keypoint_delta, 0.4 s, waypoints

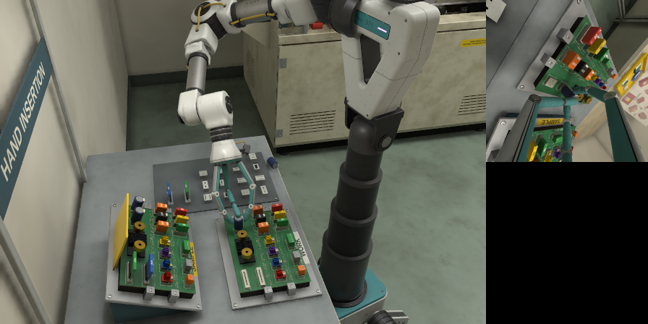R -22 828 831, 18 78 -59, 26 -62 -74, 26, tips 0 19 187, 16 12 201, -17 9 201. Base. Camera 892, 0 61 79, 100 1 0

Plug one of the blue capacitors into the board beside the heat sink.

R500510500503492490497508509i487497496m513499497 B500500500
